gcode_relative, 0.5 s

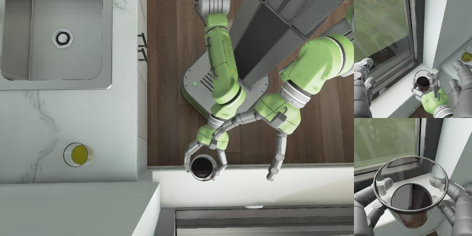R 509 174 123, 82 39 -42, 44 -90 0, 60, tips 18 -41 146, 18 36 146, -18 39 146, -18 -43 146. L 414 193 371, 84 13 -52, 9 -99 -10, 126, tips 18 74 147, 18 -74 147, -18 -74 147, -18 74 147. Camera 527 82 1016, -9 -8 -99, -70 72 1

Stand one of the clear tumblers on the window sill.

T1 G91 G1 X-17.3 Y94.0 Z-35.7 A-0.1 B0.0 C7.4 S45.7
T2 G91 G1 X0.2 Y0.8 Z-0.2
